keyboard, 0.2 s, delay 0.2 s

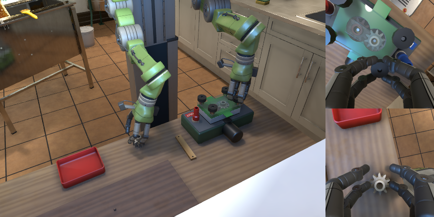R -126 642 667, -36 93 -11, -29 0 96, 35, tips 18 -25 147, 18 26 146, -18 25 146, -18 -25 147. L 260 555 765, 0 100 -1, 51 0 86, 7, tips 19 12 146, 18 -11 145, -18 -13 146, -18 11 145. Base. Camera 1548, -2 61 79, 100 3 0

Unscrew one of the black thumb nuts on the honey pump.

R> x1 L> q23 x7
